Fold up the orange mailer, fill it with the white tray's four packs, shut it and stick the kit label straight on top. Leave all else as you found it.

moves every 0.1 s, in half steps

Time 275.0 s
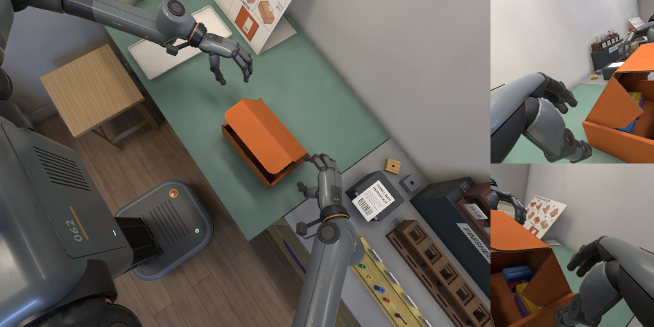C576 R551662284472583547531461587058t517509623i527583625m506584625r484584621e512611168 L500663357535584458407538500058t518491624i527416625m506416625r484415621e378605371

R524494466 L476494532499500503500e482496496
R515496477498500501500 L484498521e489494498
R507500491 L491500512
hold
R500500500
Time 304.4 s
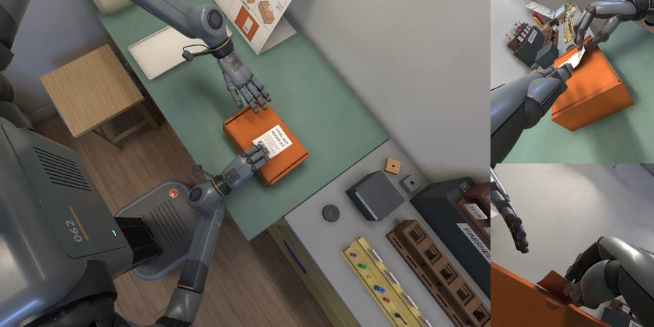C576 R521675304571541558538409518000t517543622i524555624m506555624r487550620e466660185 L503676351507600494426509567029t558397574i533357596m506347602r478356597e410583373

R500500500500496500500
hold
hold
R500500500500498500500t501508497m500493496r500499500
L501500497
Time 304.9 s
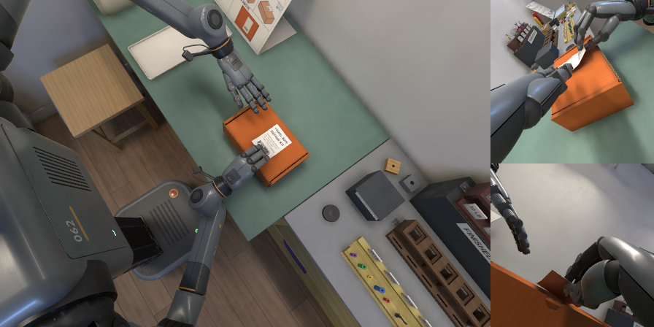C576 R521675304570541559537409519000t517543622i524555624m506555624r487550620e468659184 L503676351507600494426510567029t558397574i533357596m506347602r478356597e410583373

R498500501500498500500 L510502488
R496500501500496500500 L521506475500502500500
L536510459500504500500
R498500501 L550516444500504500500
L550524439500504500500
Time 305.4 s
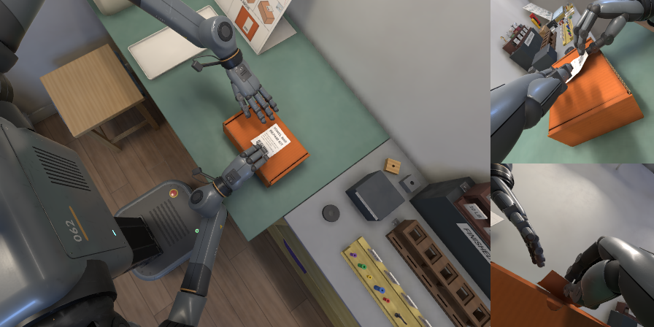C576 R520675304568541561537409520000t517543622i524555624m506555624r487550620e468659184 L510679342507600493428509569029t558397574i533357596m506347602r478356597e419586371

L542530446
L528534464
L513536483
R500500500500498500500 L502534495
L498532501
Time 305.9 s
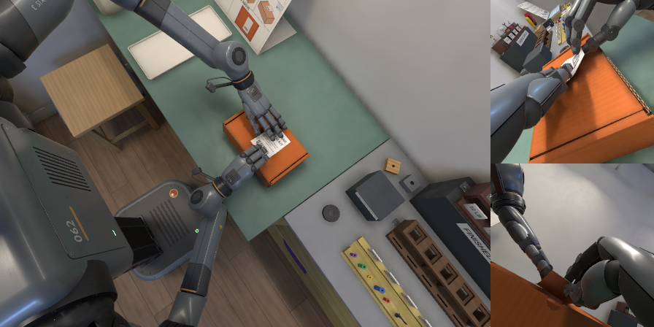C576 R520675304568541561537409520000t517543622i524555624m506555624r487550620e469659184 L517688333506600493429510569029t558397574i533357596m506346600r478356597e427593368

L499526503
L498524501
L498520501504500505500i500502503
Li500503504
hold
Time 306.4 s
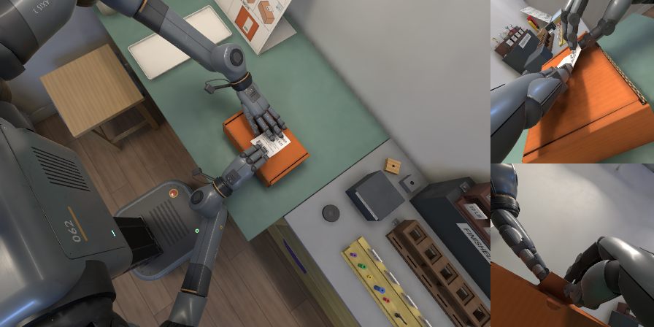C576 R520675304568541561536409520000t516542622i524554623m506555624r487550620e469658184 L517690334510599491429513569032t558397574i534355593m506343596r478354595e425597368

Li499505505m500505506r500503503
Li499505506m500505507
L498520501m500506507r500503504
L498524501m500507508
Li499506507m500509510
